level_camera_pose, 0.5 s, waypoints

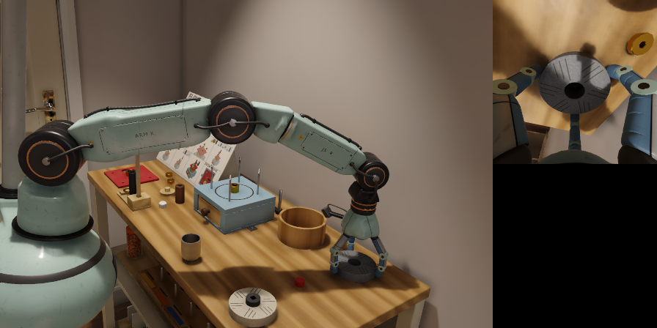R 305 620 950, 0 100 0, 90 0 44, 106, tips 0 -61 147, 52 30 146, -53 31 147. Base. Camera 641, 2 36 93, 100 -5 0
R576655487500600500590500544106t500500500i500500500m500500500 B500500500

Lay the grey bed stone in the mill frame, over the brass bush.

R576654487500600500590500544087t500524499i464480494m535480495
